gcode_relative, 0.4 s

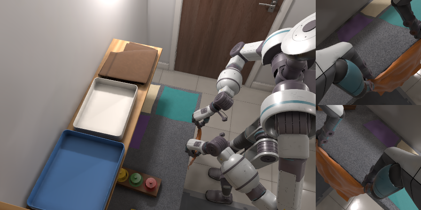R 317 -32 65, -7 0 -100, 97 22 -7, 0, tips 19 50 153, 30 60 154, 6 60 154. L 320 159 57, -7 0 -100, -97 24 7, 0, tips 21 -43 153, 30 -61 154, 6 -57 153. Base. Camera 420 898 1522, 10 -57 -82, -97 -23 4

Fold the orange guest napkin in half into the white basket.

T1 G91 G1 X16.3 Y-0.2 Z-5.4 A0.1 B-1.8 C-0.8 S0.2
T2 G91 G1 X12.3 Y0.1 Z-1.9 A-0.2 B-1.8 C1.2 S0.0
